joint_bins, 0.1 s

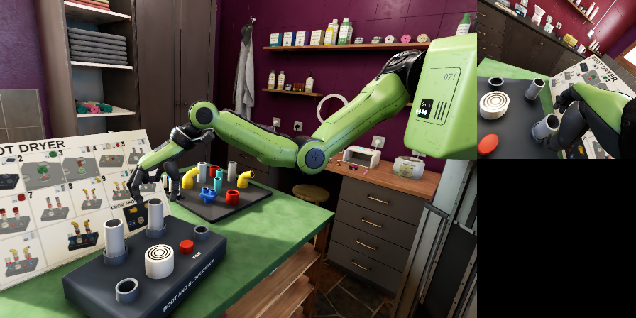R joints 46 -7 69 -77 -7, 703 -75 153, 1 1 -100, 98 18 1, 57, tips 15 11 125, 23 83 125, 6 83 125, -10 40 65. Torso joints 767. Base. Camera 594 493 431, -13 -95 -30, -99 11 7

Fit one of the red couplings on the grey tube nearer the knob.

126 132 139 119 132 157 128 128 128 128 128 128 128 128 128 128 128 128 128 128 128 128
